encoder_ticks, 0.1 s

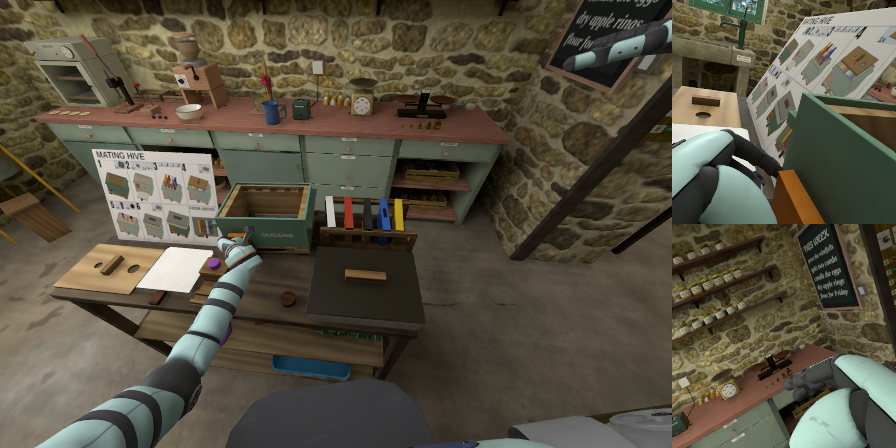R joints 8 96 51 138 -136 100 -78, 339 -311 1523, 78 52 -35, 56 -83 3, 81, tips 13 -10 103, 18 89 104, 3 90 105. L joints 26 8 -12 68 -27 -63 156, 622 266 989, 84 -12 -53, -14 -99 0, 38, tips 13 -5 105, 13 -74 106, 6 -38 53. Torso joints 431. Base. Head -6 45. Camera 74 -10 1566, 70 -8 -71, -11 -99 0
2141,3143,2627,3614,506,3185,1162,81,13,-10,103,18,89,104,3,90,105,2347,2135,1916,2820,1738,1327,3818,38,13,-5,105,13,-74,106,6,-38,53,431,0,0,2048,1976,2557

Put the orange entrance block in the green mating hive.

2141,3142,2628,3614,506,3186,1161,81,13,-10,103,18,89,104,3,90,105,2351,2133,1915,2801,1734,1333,3821,23,14,-25,103,14,-53,104,6,-38,52,431,0,0,2048,1976,2556
